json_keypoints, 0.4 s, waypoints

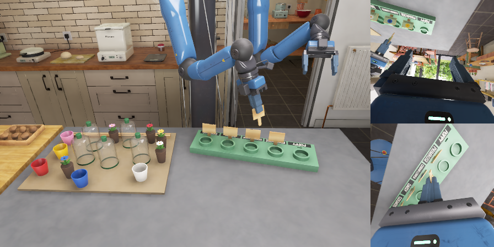R 512 -4 1068, 19 27 -94, 94 25 25, 2. L 462 283 1162, 64 -37 -67, 50 87 0, 94. Base. Camera 1232 -470 1487, -84 22 -50, 27 96 -4
{"right": {"points": [489.5, -36.5, 1181.3, 501.6, -6.8, 1065.1, 521.9, -1.4, 1070.7]}, "left": {"points": [384.7, 327.5, 1242.1, 490.3, 332.7, 1161.7, 433.4, 233.9, 1161.3]}, "base": [0.0, 0.0, 0.000]}

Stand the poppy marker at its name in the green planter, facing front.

{"right": {"points": [540.2, 58.3, 1173.1, 548.7, 88.9, 1057.0, 568.1, 84.2, 1058.9]}, "left": {"points": [384.6, 327.6, 1242.0, 490.3, 332.7, 1161.7, 433.3, 233.9, 1161.4]}, "base": [-0.1, -0.1, 0.000]}
